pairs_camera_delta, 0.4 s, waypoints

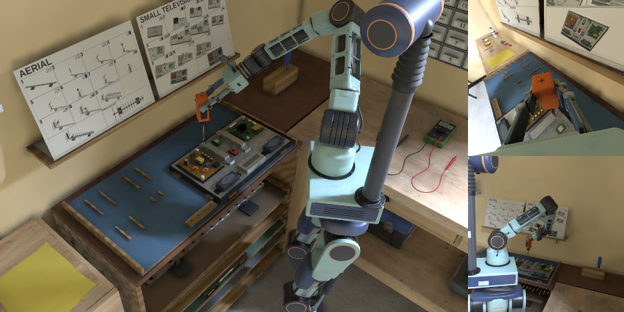R -117 -199 1760, -79 59 19, -33 -65 69, 41. Base. Camera 1299, 1 -74 -68

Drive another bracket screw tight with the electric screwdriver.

position x=+0 y=+3 z=+3 rotation rx=+0.0 ry=-0.1 rz=+0.0 grip=-11 | base forward=+0 left=+0 turn_left=+0.0
